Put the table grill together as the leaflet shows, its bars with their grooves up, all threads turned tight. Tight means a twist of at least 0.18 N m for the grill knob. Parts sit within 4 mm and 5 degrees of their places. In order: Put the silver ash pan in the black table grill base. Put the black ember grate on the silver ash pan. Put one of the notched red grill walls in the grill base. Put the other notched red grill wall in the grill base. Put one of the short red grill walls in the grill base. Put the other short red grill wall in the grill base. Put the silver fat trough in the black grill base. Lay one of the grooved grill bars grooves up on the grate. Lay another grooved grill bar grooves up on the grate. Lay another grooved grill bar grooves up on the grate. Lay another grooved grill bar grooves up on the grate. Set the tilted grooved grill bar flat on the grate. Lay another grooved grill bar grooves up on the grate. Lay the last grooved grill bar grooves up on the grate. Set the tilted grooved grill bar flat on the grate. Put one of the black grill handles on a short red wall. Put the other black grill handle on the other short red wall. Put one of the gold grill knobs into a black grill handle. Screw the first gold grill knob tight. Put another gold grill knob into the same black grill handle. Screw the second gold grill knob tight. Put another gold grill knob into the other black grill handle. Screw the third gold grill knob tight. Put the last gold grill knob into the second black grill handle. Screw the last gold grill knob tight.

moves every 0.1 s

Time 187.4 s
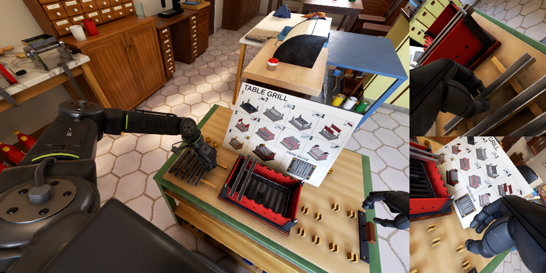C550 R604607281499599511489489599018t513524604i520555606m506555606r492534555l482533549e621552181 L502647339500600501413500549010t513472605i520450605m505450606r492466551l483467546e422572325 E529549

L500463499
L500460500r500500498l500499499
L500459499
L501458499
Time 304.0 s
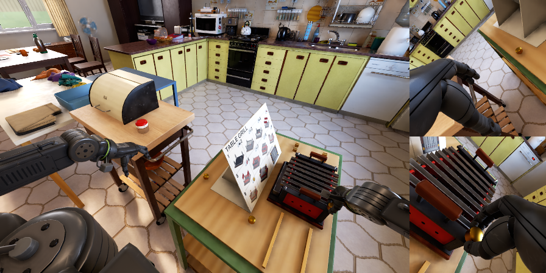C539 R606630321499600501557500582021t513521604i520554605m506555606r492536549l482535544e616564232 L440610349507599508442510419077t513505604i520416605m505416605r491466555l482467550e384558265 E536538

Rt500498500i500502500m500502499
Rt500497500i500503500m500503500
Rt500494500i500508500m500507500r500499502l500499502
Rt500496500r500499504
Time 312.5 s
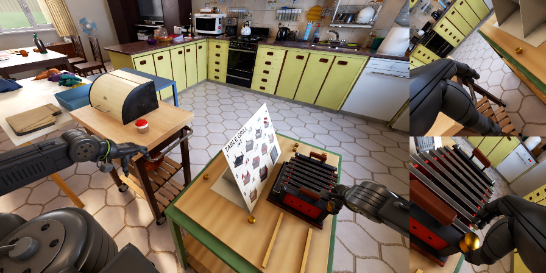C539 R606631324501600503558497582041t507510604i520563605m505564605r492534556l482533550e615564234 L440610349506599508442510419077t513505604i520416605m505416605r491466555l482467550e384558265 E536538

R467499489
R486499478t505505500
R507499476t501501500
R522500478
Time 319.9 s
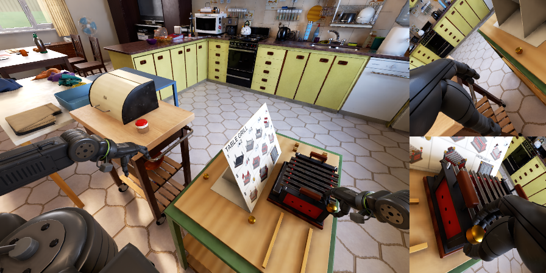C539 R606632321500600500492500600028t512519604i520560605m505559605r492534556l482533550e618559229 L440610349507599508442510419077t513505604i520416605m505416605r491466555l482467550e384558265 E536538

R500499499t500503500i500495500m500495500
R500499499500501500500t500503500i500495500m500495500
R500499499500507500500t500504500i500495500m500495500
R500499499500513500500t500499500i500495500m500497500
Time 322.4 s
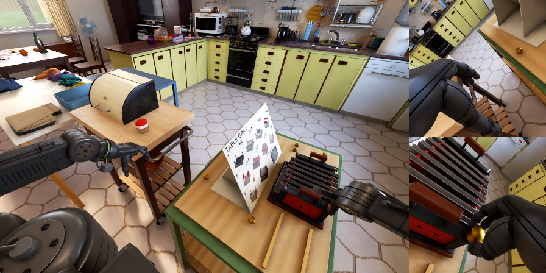C539 R606632321500600501571500570019t507522604i523553605m503556606r492534549l482533545e614562236 L441610349507599508442510419077t513505604i520416605m505416605r491466555l482467550e384558265 E536538

Rt502495500i500506500m500505500r500500501l500500501
Rt503491500i500511500m501508500r500499503
Rt504494501i498511500m502506500r500499504l500500501
Ri498506500l500500501
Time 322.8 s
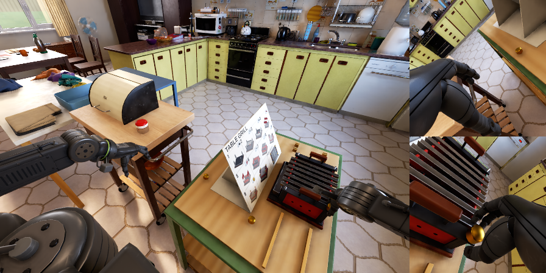C539 R606632321500600501571500570036t511515604i522564605m504563606r492533552l482533546e614562236 L440610349506599508442510419077t513505604i520416605m505416605r491466555l482467550e384558265 E536538

Ri498501500r499501503l500500501
Rt501500500r500500502l500500501
R500499499500497500500r500500502l500500501
R500499499500484500500t501500500l500500501
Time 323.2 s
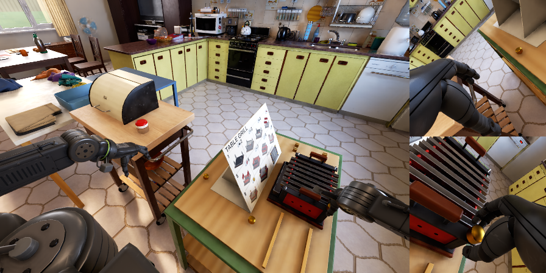C539 R606632321500600500570500572036t512515605i520564605m505563606r492533555l482533547e614562236 L440610349507599508442510419077t513505604i520416605m505416605r491466555l482467550e384558265 E536538

R500499499500468500500l500500501
R500500498500457500500l501500503e509492483
R500499498501453500500
R501499498501452501500
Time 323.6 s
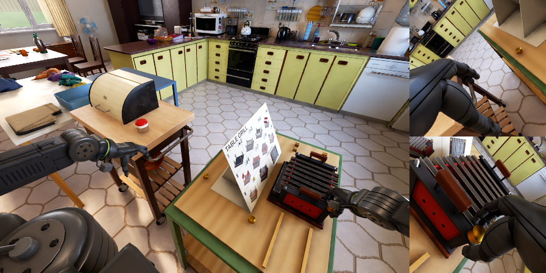C539 R605632321500600499526501596036t512515605i520564605m505563606r492534555l482533550e617559231 L440610349506599508442510419077t513505604i520416605m505416605r491466555l482467550e384558265 E536538

R501498499501455501500
R501498500502469500500
R501498500502484500500
hold
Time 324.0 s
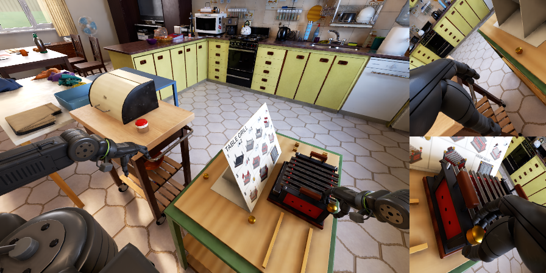C539 R606632321500600500492500600036t512515605i520564605m505563606r492534555l482533550e617558230 L440610349506599508442510419077t513505604i520416605m505416605r491466555l482467550e384558265 E536538

hold
R500499499
Rt500503500i500498500m501496500
Rt500505500i500495500m501494500
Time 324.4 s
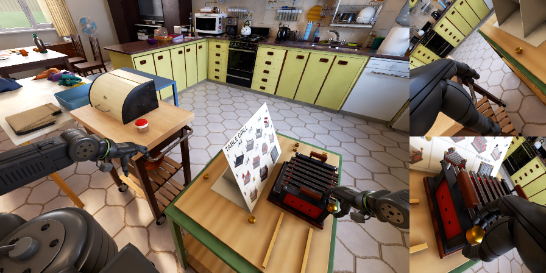C539 R606632321500600500492500600034t513516605i520563605m505562606r492534555l482533550e617558230 L440610349507599508442510419077t513505604i520416605m505416605r491466555l482467550e384558265 E536538

Rt500505500
Rt500505500i500496500m500494500
Rt500505500i500496500m500494500
Rt500505500i500496501m500494500
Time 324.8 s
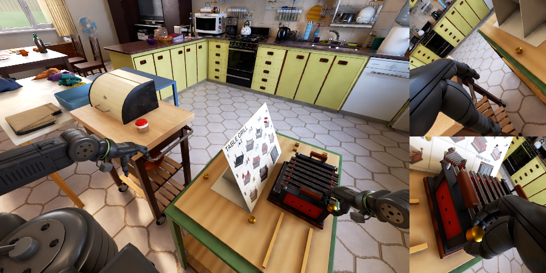C539 R606632321500600500492499600022t513521605i520557605m506555606r492534555l482533550e617558230 L440610349507599508442510419077t513505604i520416605m505416605r491466555l482467550e384558265 E536538

Rt500500499i500496500m500499499
Ri500495500
Ri500493500
Rt500505499i499498499m499497499
Rt501514497i498495498m499493498r500501498l500500499
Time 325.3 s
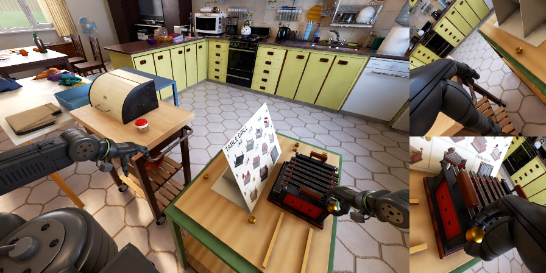C539 R606632321500600501492499600021t512520604i521553606m505555605r492534555l482533550e617558230 L440610349507599508442510419077t513505604i520416605m505416605r491466555l482467550e384558265 E536538

Rt502517496i498494497m499492497r500500497l500500498
Rt502518495i499491497m500491497
Rt503520494i499489496m500490496r500500498l500500498
Rt503521493m500489496r500500498l501500498
Rt503522493i498488496r500500498
Rr500500498l500500498
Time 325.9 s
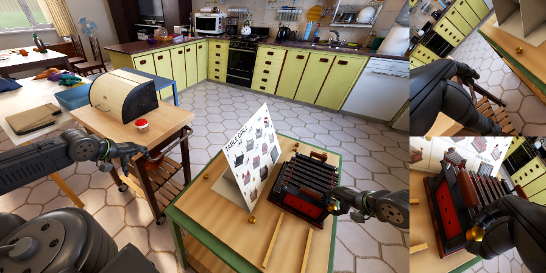C539 R606632321500600500492500600018t512523604i521553605m505553605r492534551l483533546e617558230 L440610349506599508442510419077t513505604i520416605m505416605r491466555l482467550e384558265 E536538

Rr500500498l500500498
R500499499500501500500
R500499499500506500500r499501498l500500498
R500499499500512500500
R500499498500516500500e499494502
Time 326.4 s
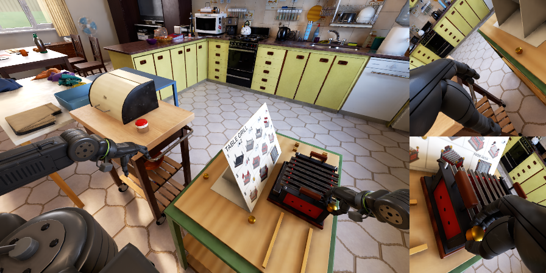C539 R606632321500600500498500600017t512523604i520553605m505553605r492534548l482533544e617557230 L440610349506599508442510419077t513505604i520416605m505416605r491466555l482467550e384558265 E536538

R500499498500517500500
R500499499500518500500r500501499l500501499
R500499499500518500500t506523492i497488496m499488495
R500499499501518500500t508527489i497487495m499486493r500501499
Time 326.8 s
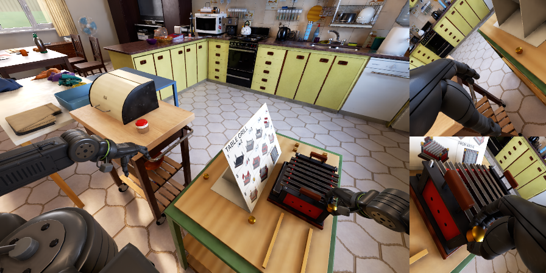C539 R606632321500600500519500598017t508523604i520552605m505554606r491535547l482534543e617557231 L440610349507599508442510419077t513505604i520416605m505416605r491466555l482467550e384558265 E536538

R501499499501518500500t510529487i497486494m499484492r500501499l500501500
R501499499500518500500t511531487i497485494
R501499499500519500500e497501506
R501499498500519500500t513531486
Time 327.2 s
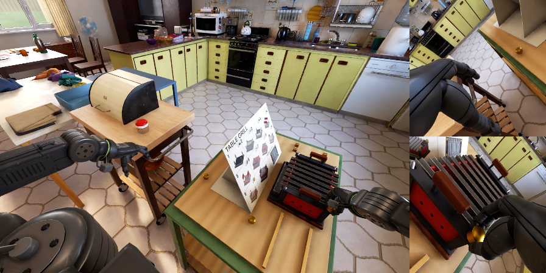C539 R606632321499600501539500592016t506524604i519551605m506554605r492536547l482535543e617559232 L440610349507599508442510419077t513505604i520416605m505416605r491466555l482467550e384558265 E536538

R501499498500519500500
R501499498500518500500t515531486m499483492
R501499498500518500500
R501499498500518500500t517531486i498486494
